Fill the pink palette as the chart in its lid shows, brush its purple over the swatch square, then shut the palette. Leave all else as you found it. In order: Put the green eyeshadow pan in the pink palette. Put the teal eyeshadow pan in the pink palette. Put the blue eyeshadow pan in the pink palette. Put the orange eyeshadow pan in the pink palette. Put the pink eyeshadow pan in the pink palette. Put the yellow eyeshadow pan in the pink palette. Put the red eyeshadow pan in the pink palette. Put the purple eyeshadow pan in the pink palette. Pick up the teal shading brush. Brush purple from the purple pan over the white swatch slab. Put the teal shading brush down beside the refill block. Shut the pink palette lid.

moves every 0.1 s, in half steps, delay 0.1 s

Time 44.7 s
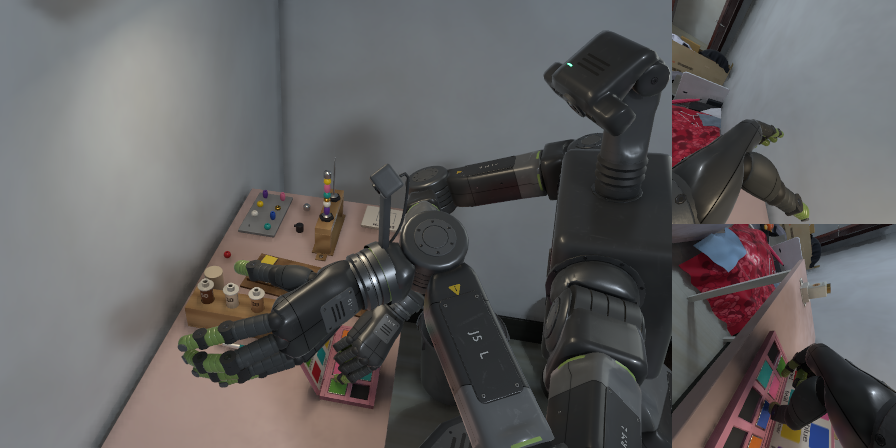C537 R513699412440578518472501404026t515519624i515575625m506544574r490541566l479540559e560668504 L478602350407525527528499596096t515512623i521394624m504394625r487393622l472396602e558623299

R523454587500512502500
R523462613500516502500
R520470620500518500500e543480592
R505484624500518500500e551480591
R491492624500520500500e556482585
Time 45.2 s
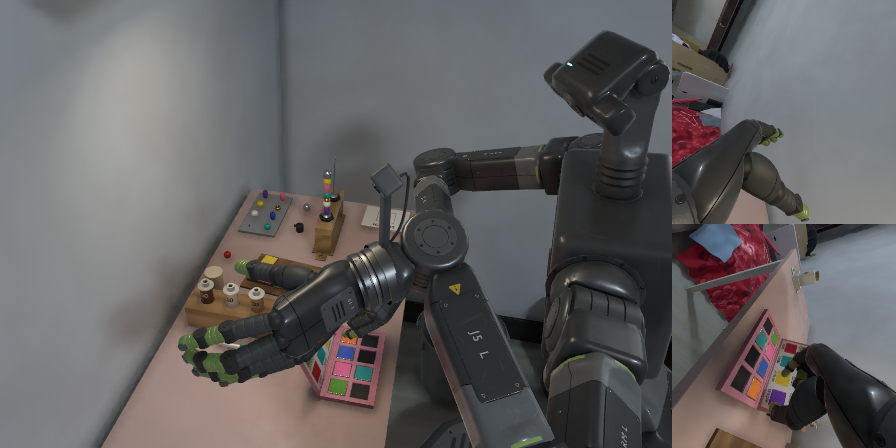C537 R518690432441577523464500407026t515518624i515575625m506544574r490541566l479540559e566663520 L478602351407525527528499596096t515512623i521394624m504394625r487393622l472396602e558623299

R475502622500522500500e559486578
R464506618500522500500
R446510611502522500500
R432512603502522500500
R412508584500522502500
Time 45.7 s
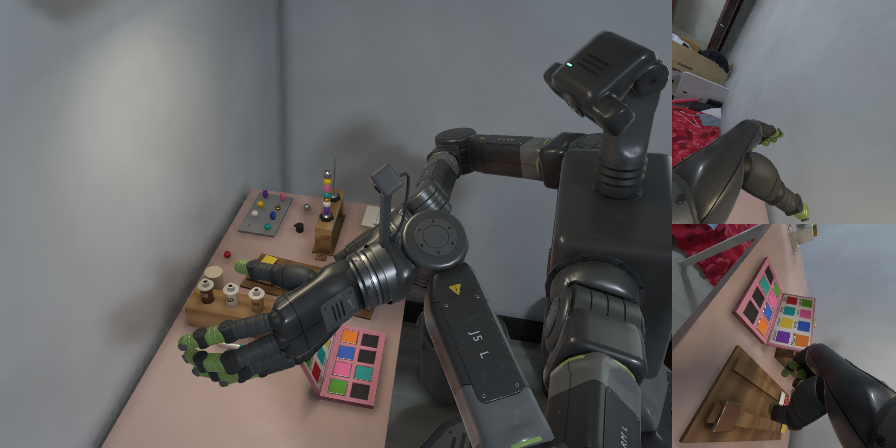C537 R512690460445577532449500414026t515518624i515575625m506544574r490541566l479540559e580660537 L478602351407525527528499596096t515512623i521394624m504394625r487393622l472396602e558623299

R399504567500520502500
R387502553500518502500
R384504545502514500500e460484470
R389504540500510502500e458484467
R401506535500506502500
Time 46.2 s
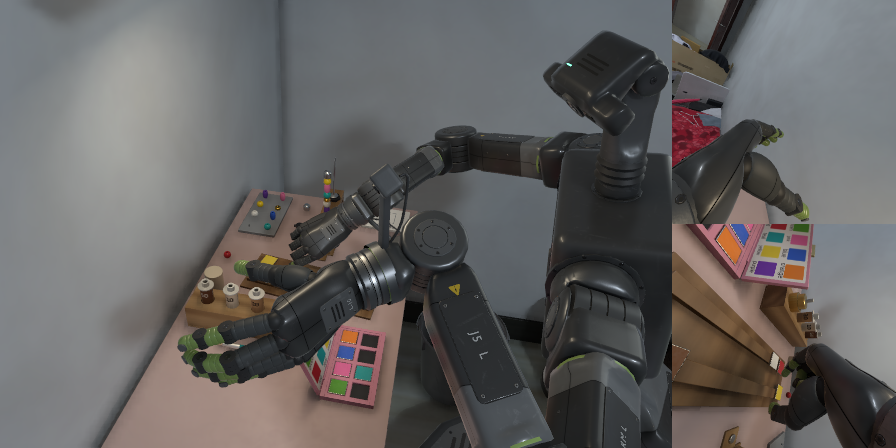C537 R489692476451577541436500423026t515518624i515575625m506544574r490541566l479540559e577658535 L478602351407525527528499596096t515512623i521394624m504394625r487393622l472396602e558623299

R431510526500504502500
R459512516
R483508505
hold
hold
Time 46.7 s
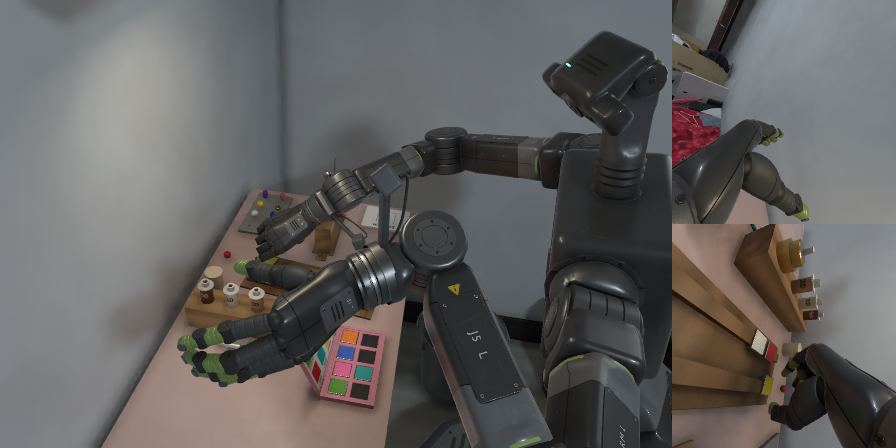C537 R473695482452577543434500425026t515518624i515575625m506544574r490541566l479540559e571657530 L478602351407525527528499596096t515512623i521394624m504394625r487393622l472396602e558623299

hold
hold
hold
R502498498
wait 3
R502508500
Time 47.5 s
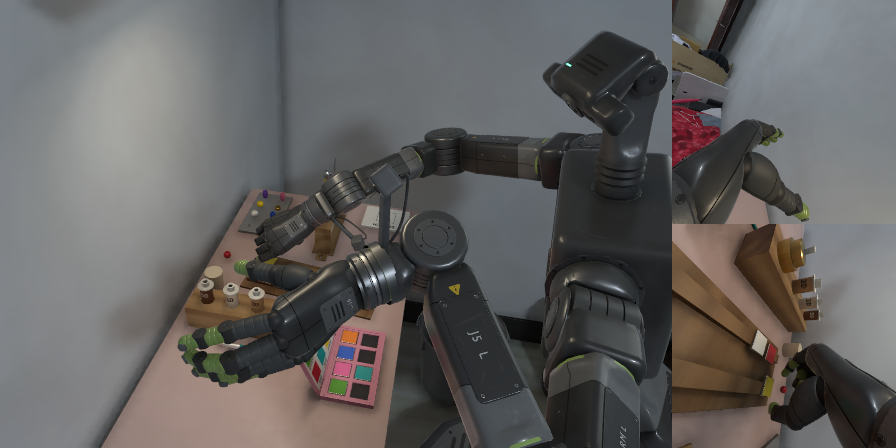C537 R473695482452577543434500425026t515518624i515575625m506544574r490541566l479540559e571657530 L478602351407525527528499596096t515512623i521394624m504394625r487393622l472396602e558623299

R502520500
R502528500500498500500
R502526502
R502516502
hold
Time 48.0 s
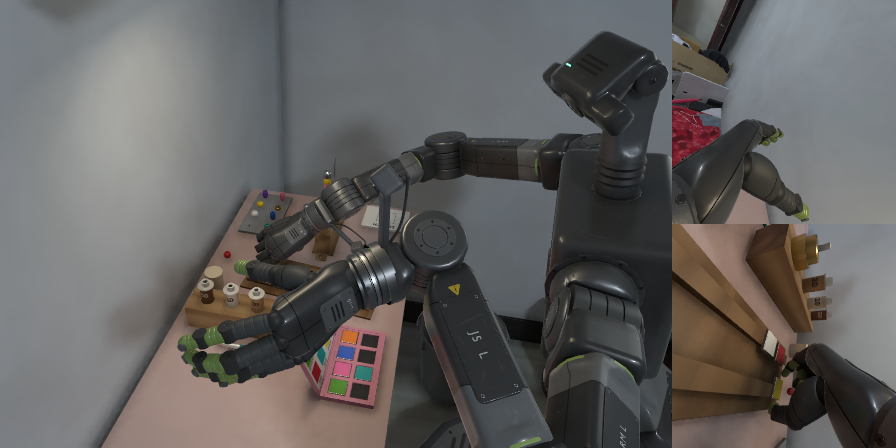C537 R473700482452577542434500425026t515518624i515575625m506544574r490541566l479540559e572659530 L478602351407525527528499596096t515512623i521394624m504394625r487393622l472396602e558623299

R502498500
Rt500502500i500498500
Rt500508500i500492500
Rt500511500i500488500
Rt500501500i500498500
Rt500505499i500495498m500500499r500500498l500500499
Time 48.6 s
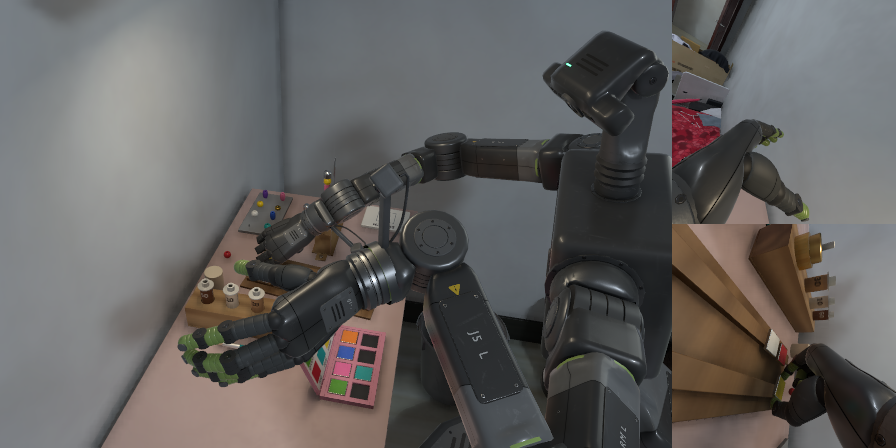C537 R473701482451577542434500425016t515525624i515568626m506543574r490541566l479540559e572660529 L478602351407525527528499596096t515512623i521394624m504394625r487393622l472396602e558623299

Rt501509498i501492497m500500497r500500497l500500497
R502494500t501512498i501489498
R507478497m500500497r500500497l501500498
R514460490m500500497r500500497l501501498
R539454472i501490497m500500497l501501498
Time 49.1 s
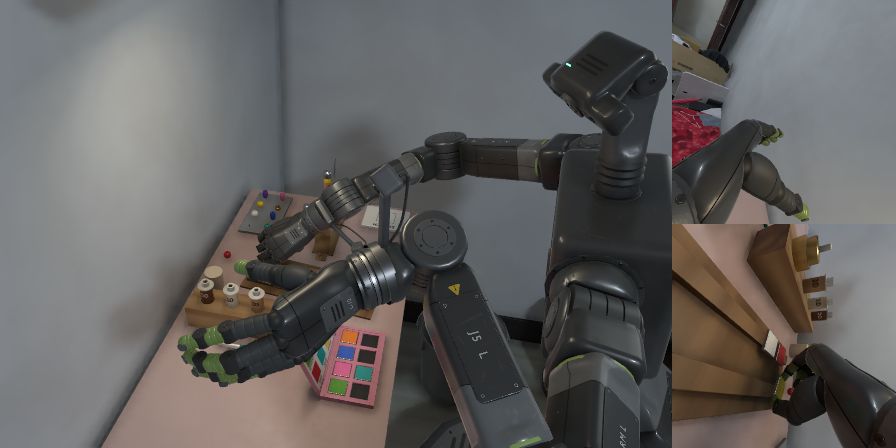C537 R474698481451577542434500425014t515527624i515567625m507544570r490540562l479540556e572658530 L478602351407525527528499596096t515512623i521394624m504394625r487393622l472396602e558623299

R566460452m500500497r500500497l500500498
R589476437500496500500m500500497l500500498e509502507
R596486432500492500500e509506507
R599492432500486500500m500500497r500501497l500501498e511508508
R603492435500484498500e509510505
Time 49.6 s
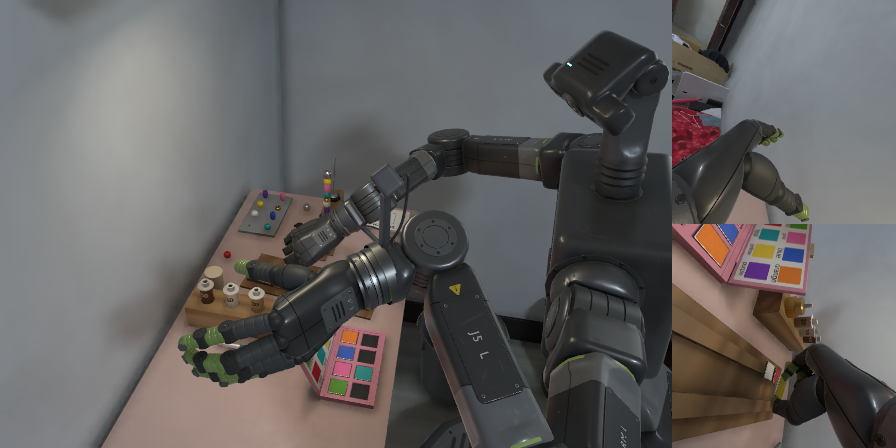C537 R492692467449576540438500421014t515526624i515567625m507544566r490541559l479541553e574659532 L478602351407525527528499596096t515512623i521394624m504394625r487393622l472396602e558623299

R606486441500480498500
R606482443500478500500t500510498i502490498m500501498r500501498l500501499
R595486434500478500500
R582494417500478500500
R562504402500478498500
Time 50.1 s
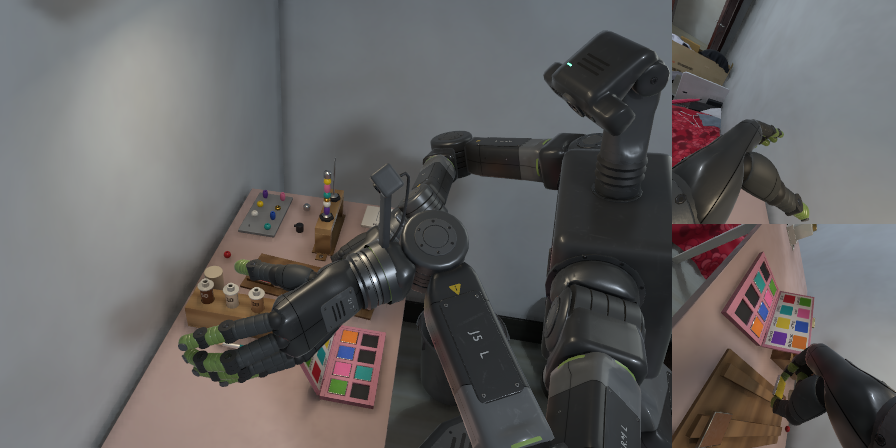C537 R512689453444576532451500413014t515527624i515567625m507545563r490542556l478542551e576661533 L478602351407525527528499596096t515512623i521394624m504394625r487393622l472396602e558623299

R548510396500478498500e457516439
R541516391500478498500e454516428
R539520393500480500500
R533524404500484500500
R526530423500488500500
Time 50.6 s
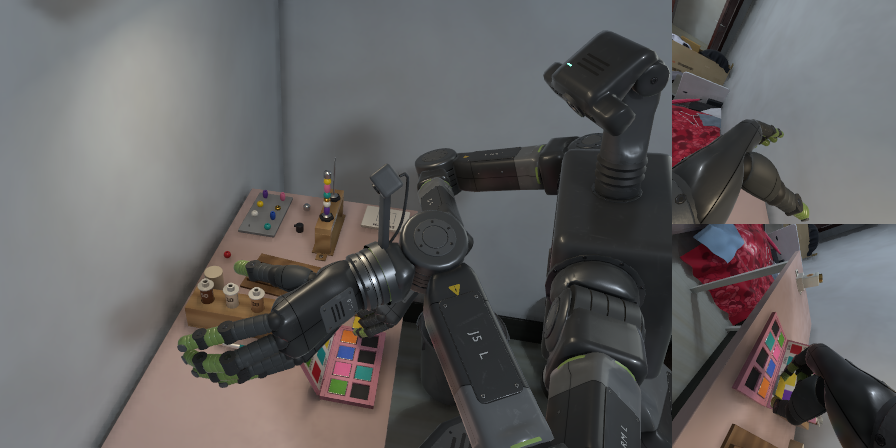C537 R522693427440577522466500406014t515527624i516567625m507545563r490542556l478542551e567665519 L478602350407525527528499596096t515512623i521394624m504394625r487393622l472396602e558623299

R517530454500492500500
R509528479
hold
R502506500
hold
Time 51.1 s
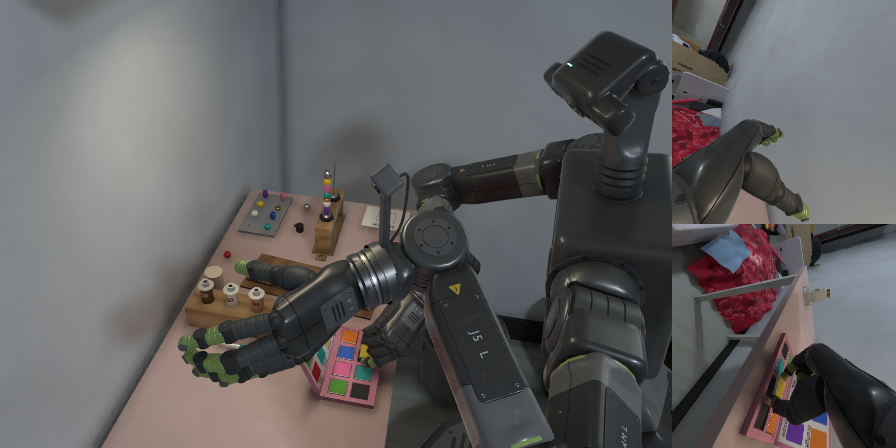C537 R525699419439577519470501404014t515527624i516567625m507545563r490542556l478542551e565670510 L478602351407525527528499596096t515512623i521394624m504394625r487393622l472396602e558623299

hold
hold
hold
R499498504
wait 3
R500500500500504502500
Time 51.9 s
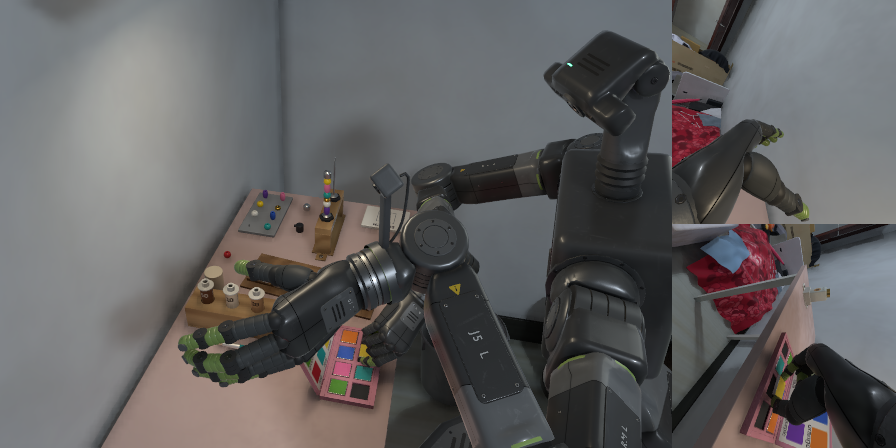C537 R525699419439577519470500404014t515527624i516567625m507545563r490542556l478542551e565670511 L478602351407525527528499596096t515512623i521394624m504394625r487393622l472396602e558623299

R500504500500508502500t501507498i501492498r500501500
Rt500502499i500497499
R502502502500504500500t500499500i500501500r500499500
Rt500499500i500502500r500499500
Rt500499500i500502500
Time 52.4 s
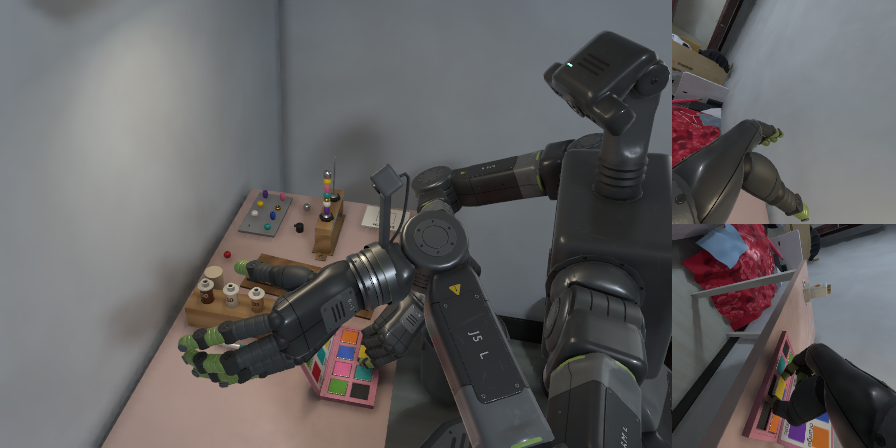C537 R524700419439576522467500406017t515525624i515568625m507545563r490542556l478542551e565672509 L478602350407525527528499596096t515512623i521394624m504394625r487393622l472396602e558623299

Rt500498500i500502500
Rt500494500i500505500m500500502r500500501l500499501
Rm500499506r500498503l500500503
Ri500505500r500499506l500499504
Ri499506500m500500506r500499504l501497504
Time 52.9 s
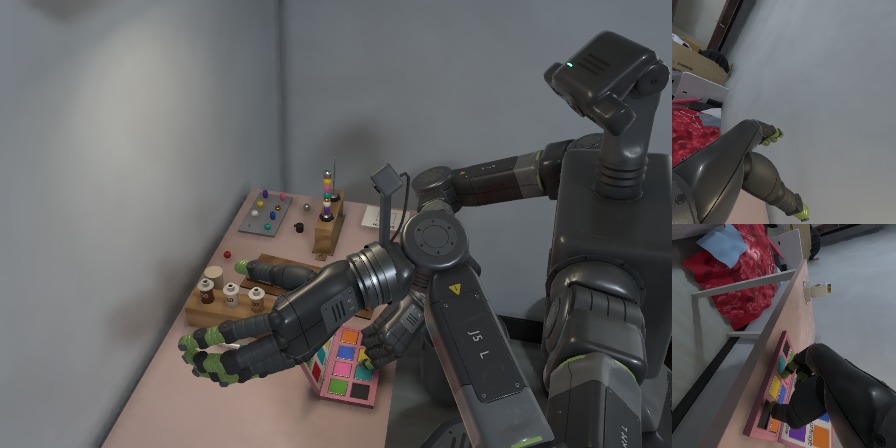C537 R524700419439576522467500406023t515520624i515571625m507544567r490540558l478542553e565672510 L478602351407525527528499596096t515512623i521394624m504394625r487393622l472396602e558623299

Rm500500506r500500503l501498505
Ri499505501r500500502
Ri500500501r500500502
Rr500500502l500500502
Ri501498500m500500501r500500502
Rr500500502
hold
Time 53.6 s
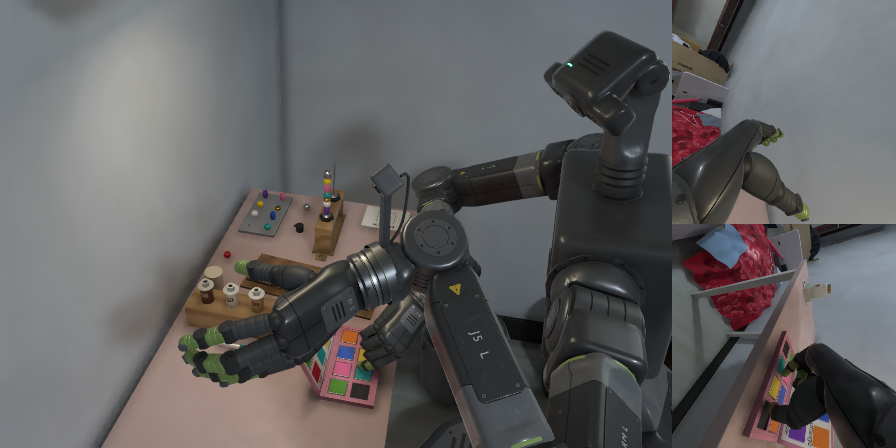C537 R524700419439576522467500406026t515519624i515576626m507544574r490540565l478539560e565672509 L478602351407525527528499596096t515512623i521394624m504394625r487393622l472396602e558623299

hold
Ri501499499
R502486502t500502500i500496500
R502464500t501507499i501492499m500500498r500500499l500500498
R498432502t501511499i501489499m500500497r500500497l501500497
R493404505t500499500i500502500m499500500r500500501l501500500e468442495
R479392519
